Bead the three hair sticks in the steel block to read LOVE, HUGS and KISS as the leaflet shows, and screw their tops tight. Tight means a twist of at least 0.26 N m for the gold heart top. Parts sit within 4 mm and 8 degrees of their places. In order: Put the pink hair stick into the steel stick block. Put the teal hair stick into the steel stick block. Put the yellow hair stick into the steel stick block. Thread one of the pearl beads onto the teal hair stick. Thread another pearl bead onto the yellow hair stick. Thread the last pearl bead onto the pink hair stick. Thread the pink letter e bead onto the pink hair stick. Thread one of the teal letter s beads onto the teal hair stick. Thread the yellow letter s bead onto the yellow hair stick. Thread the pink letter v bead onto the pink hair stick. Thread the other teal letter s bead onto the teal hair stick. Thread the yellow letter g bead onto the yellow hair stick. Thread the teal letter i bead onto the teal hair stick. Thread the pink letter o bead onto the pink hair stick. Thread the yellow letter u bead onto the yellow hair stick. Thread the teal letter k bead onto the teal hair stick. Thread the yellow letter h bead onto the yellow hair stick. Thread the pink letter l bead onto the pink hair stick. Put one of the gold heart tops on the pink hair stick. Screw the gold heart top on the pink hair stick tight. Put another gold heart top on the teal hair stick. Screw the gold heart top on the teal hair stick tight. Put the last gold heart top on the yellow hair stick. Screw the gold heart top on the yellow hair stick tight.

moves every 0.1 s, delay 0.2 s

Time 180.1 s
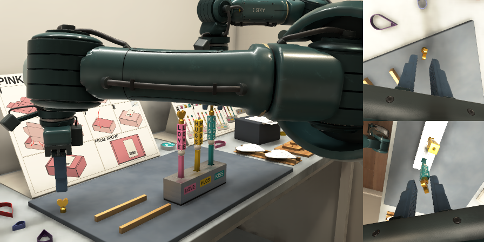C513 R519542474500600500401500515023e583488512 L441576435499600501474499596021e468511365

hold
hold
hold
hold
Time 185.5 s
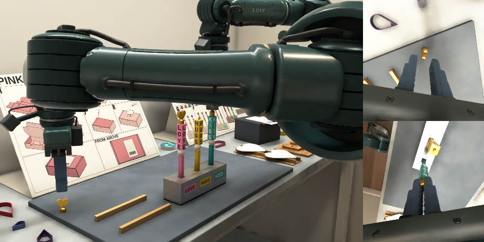C513 R519542474499600500401499514005e583488512 L441576435499600501474499596021e468511365

R501501500500544499500e502490497
R501501500500552499500
R500501500500553499500
R501501500500554499500
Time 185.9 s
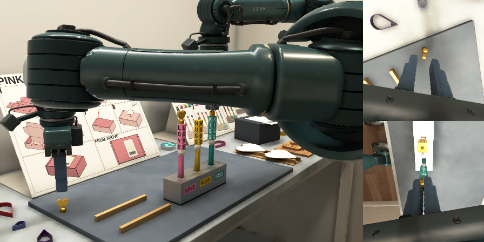C513 R519542474499600500417499556005e583486512 L441576435499600501474499596021e468511365

R501501500500554499500e502488495
R501501500500554499500
R501501500500554499500
R501501500499554499500
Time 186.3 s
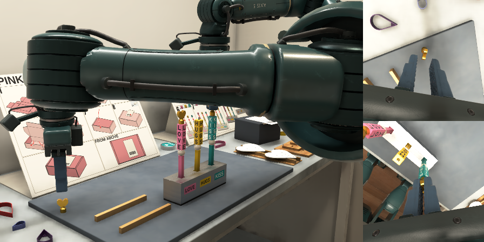C513 R518542474499600500485500599005e584482510 L441576435499600501474499596021e468511365

R501501499499554499500e501487493
R501501499499554499500
R501501499499554499500
R500501499499554499500
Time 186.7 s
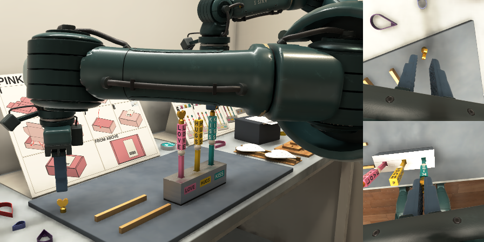C513 R519542474499600501563500578005e585476507 L441576435499600501474499596021e468511365

R500501500499553500500
R500501500499545500500e501487491
R500501500499533500515
R500501499500518500510
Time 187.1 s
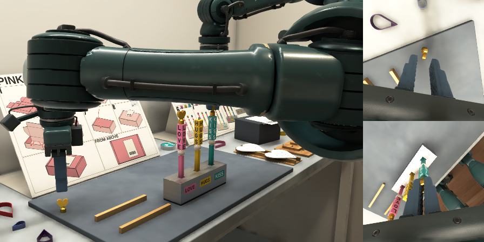C513 R519542474499600500600501509005e586471504 L441576435499600501474499596021e468511365

hold
hold
R500499501500496500514
R500499500500477500500
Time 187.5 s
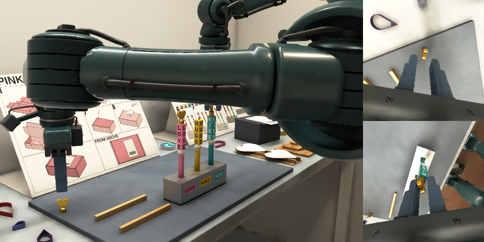C513 R519542474500600500599500485015e586468501 L441576435499600501474499596021e468511365

R499500500499456500500
R499500500499447500500
R500500500500446500500
R500500500500446500500
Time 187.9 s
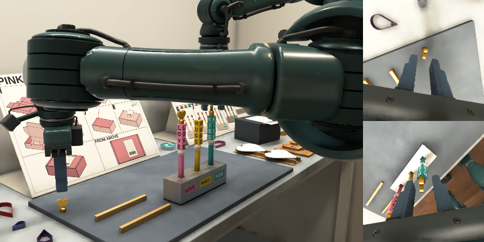C513 R519542474500600499595500530029e585471504 L441576435499600501474499596021e468511365

R500500499500446500500e499511506
R500500500500446501500
R500500500500446501500
R500500500500447500500
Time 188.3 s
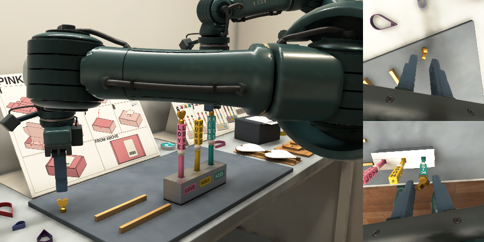C513 R519542474500600500542500591029e585477507 L441576435499600501474499596021e468511365

R500500499500446500500
R500500500500446500500e498509504
R500500500500446500500
R499500500500446500500
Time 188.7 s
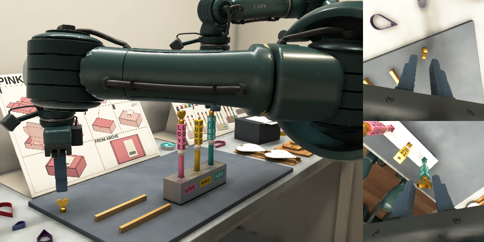C513 R519542474499600500461500592029e584483510 L441576435499600501474499596021e468511365

R500501500500448500494
R500500500500456500500
R500500500500467500500e499503500
R500500500500482500500
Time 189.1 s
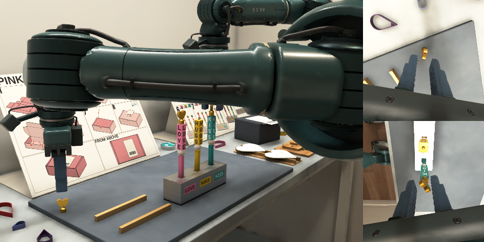C513 R519542474499600500407499537023e583487512 L441576435499600501474499596021e468511365

hold
hold
R500500500500500500477
hold
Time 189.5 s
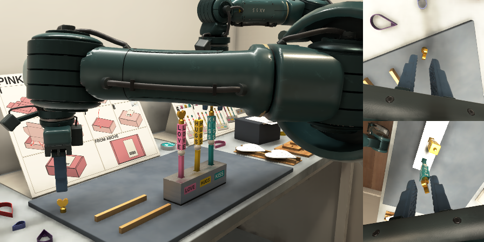C513 R519542474500600500401500514023e583488512 L441576435499600501474499596021e468511365

hold
hold
hold
hold
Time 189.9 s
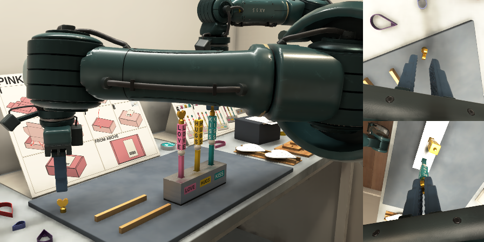C513 R519542474500600500401500514006e583488512 L441576435499600501474499596021e468511365

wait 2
R500500500500523500500
R500500500500546500500
R500500500500553500500
R500500500500554499500e501488496
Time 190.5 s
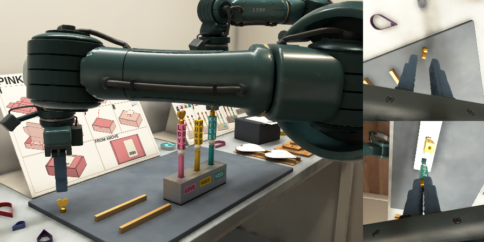C513 R519542474499600500408499538005e583488512 L441576435499600501474499596021e468511365

R500500500500554499500
R501500500500554500500
R501500500500554500500
R501500500500554499500e501487493
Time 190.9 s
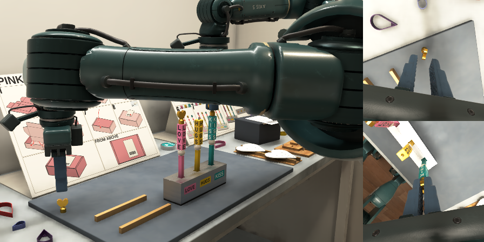C513 R518542474499600500465500594005e584483511 L441576435499600501474499596021e468511365

R501500499500554499500
R501500499499554499500
R501500500499554499500
R501500500499554499500e500486491
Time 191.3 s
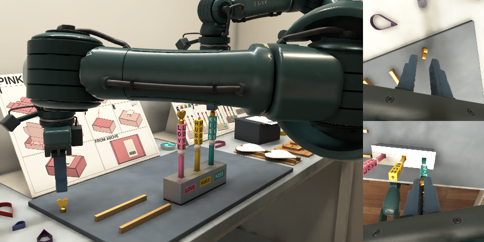C513 R518542474499600501546500589005e585478508 L441576435499600501474499596021e468511365

R501501499499554499500
R501501499499553499500
R501500499499544499500
R500500499499533499515
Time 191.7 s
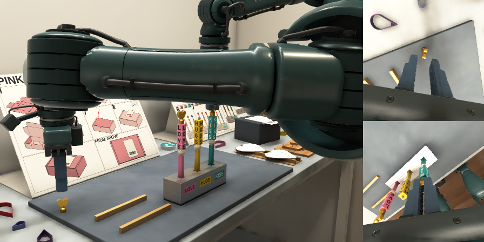C513 R519542474499600501596501526005e585472505 L441576435499600501474499596021e468511365

R500500499499518500510
R500500500499506500500
hold
R500500501500496500514
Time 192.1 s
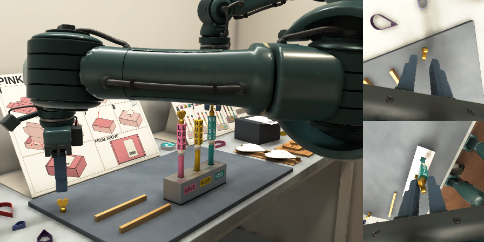C513 R519542474499600500599501486015e586468502 L441576435499600501474499596021e468511365

R500500500500476500500
R500500499500456500500
R500500500500448500500e499512508
R500500500500446500500
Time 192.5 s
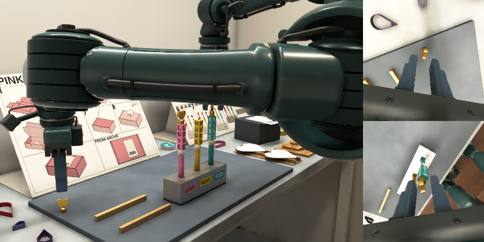C513 R519542474500600500599500510028e586470503 L441576435499600501474499596021e468511365

R499500500500446500500
R500500500500446500500
R500500500500446500500
R500500500500446500500e499510505
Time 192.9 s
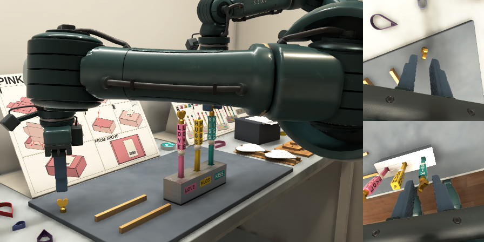C513 R519542474500600500560500580029e585476507 L441576435499600501474499596021e468511365

R500500500499446500500
R500500499499446500500
R500501500500446500500
R500500500500446500500e498508503
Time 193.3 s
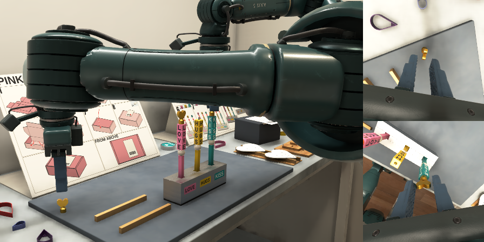C513 R519542474500600499481501598029e584481510 L441576435499600501474499596021e468511365

R499500500500446500500
R500500500500448500494
R500500500500456500500
R500500500500467500500
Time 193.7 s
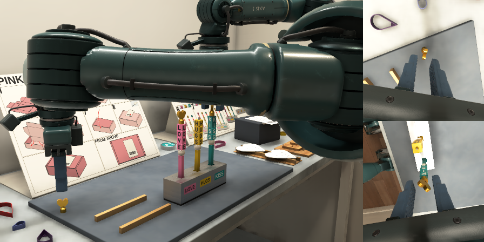C513 R519542474500600500415500553028e583486511 L441576435499600501474499596021e468511365

R500500500500482500500
hold
hold
R500500500500500500477
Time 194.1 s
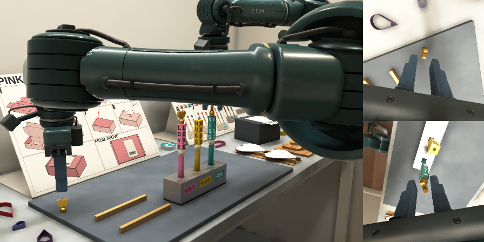C513 R519542474500600500401500514023e583489512 L441576435499600501474499596021e468511365

hold
hold
hold
hold
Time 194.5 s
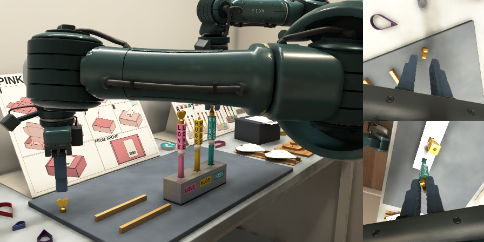C513 R519542474500600500401500514006e583489512 L441576435499600501474499596021e468511365

hold
R500500500500504500500
R500500500500523500500e501494498
R500500500499544500500
R500500500500552500500
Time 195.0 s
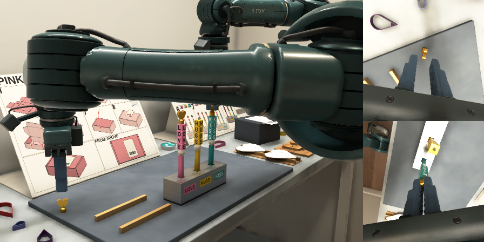C513 R519542474500600500401500517005e583489512 L441576435499600501474499596021e468511365

R501500500500553499500e502488496
R501501499500554499500
R501501499500554499500
R501501499500554499500
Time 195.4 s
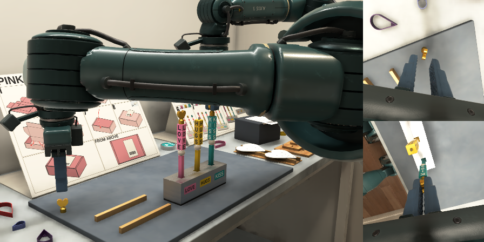C513 R519542474499600500438500579005e584485511 L441576435499600501474499596021e468511365

R501501500499554499500e501488494
R501501500499554499500
R501501499499554499500
R501501499499554499500
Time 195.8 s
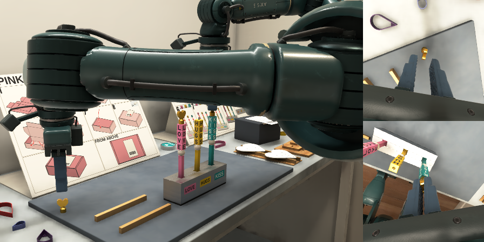C513 R519542474499600500516500599005e585479509 L441576435499600501474499596021e468511365

R501501499499554499500
R500501499499554499500e500486491
R500501499499552499500
R500501499499544500500
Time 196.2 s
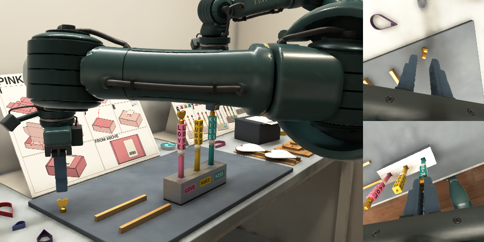C513 R519542474499600501584500554005e585474506 L441576435499600501474499596021e468511365

R500501500499533500515
R500501500499518500510
R500500500499506500500
hold
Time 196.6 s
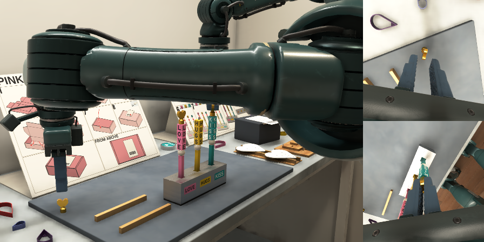C513 R519542474500600501600500491006e585469502 L441576435499600501474499596021e468511365

R499500500500496500514
R499500500500477500500
R500500500500456500500
R500500500499447501500
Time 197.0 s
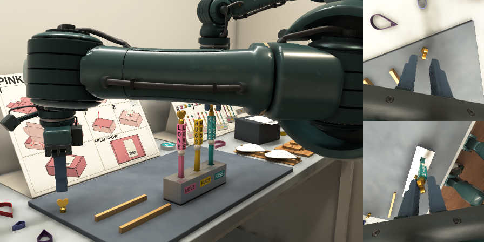C513 R519542474500600500599500488018e585469502 L441576435499600501474499596021e468511365

R500500500499446500500
R500500500500446500500e499511506
R499500500500446501500
R500500500500446500500
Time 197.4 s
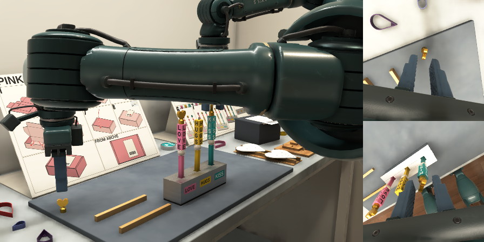C513 R519542474500600499582500558029e585475507 L441576435499600501474499596021e468511365

R500500500500446500500
R500500500500446500500
R500500499500446500500e499509504
R500500499500446500500
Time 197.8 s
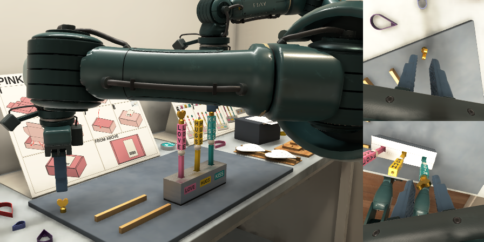C513 R519542474500600500512500599029e584481509 L441576435499600501474499596021e468511365

R500500500500446500500
R500500500499446500500
R500500500499448500494e499508503
R499500500500456501500
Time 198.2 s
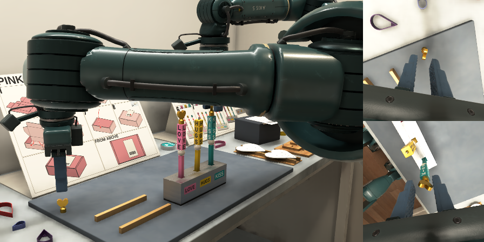C513 R519542474500600500435500576029e583485511 L441576435499600501474499596021e468511365

R500500500500467500500
R500500500500482500500
hold
hold
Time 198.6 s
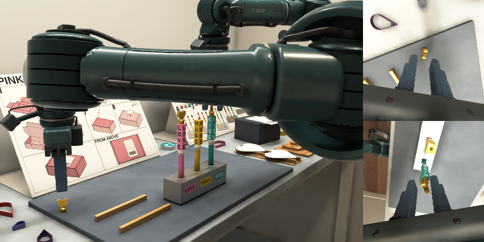C513 R519542474500600500402500519023e583489512 L441576435499600501474499596021e468511365

R500500500500500500477
hold
hold
hold
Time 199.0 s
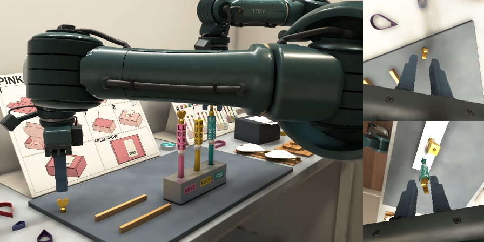C513 R519542474499600500401499514017e583489513 L441576435499600501474499596021e468511365

hold
hold
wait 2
R500501500500523500500
R501501500500546500500
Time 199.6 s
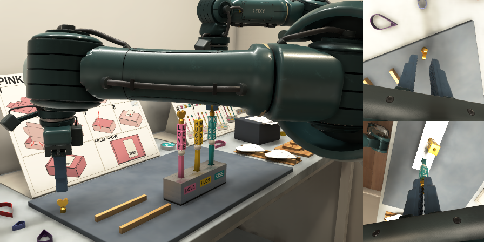C513 R519542474499600500401499514005e583489513 L441576435499600501474499596021e468511365

R501501500500553499500e501489496
R501501500500554499500
R500501500500554499500
R501501500500554499500
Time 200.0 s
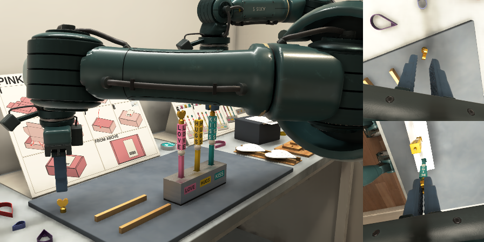C513 R519542474499600500430500572005e584486512 L441576435499600501474499596021e468511365

R501501500500554499500e502487495
R501501500500554499500
R501501499500554499500
R501501499499554499500
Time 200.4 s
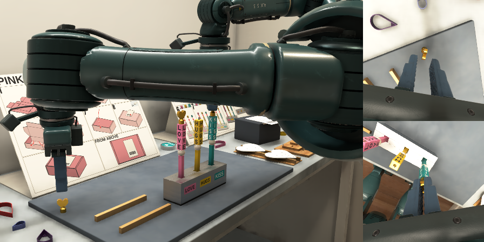C513 R518542474499600500496500600005e584481510 L441576435499600501474499596021e468511365

R501501500499554499500e501487492
R501501499499554499500
R501501499499554499500
R501501499499553499500
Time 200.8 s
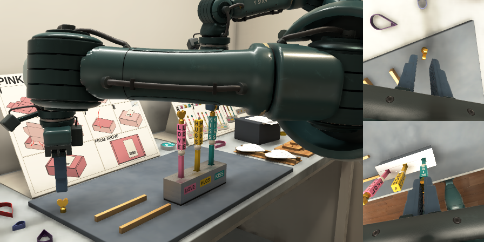C513 R518542474499600501578501563005e585476507 L441576435499600501474499596021e468511365

R501501499499544499500
R500501499499533499515
R500501499499518500510
R500500500499506500500
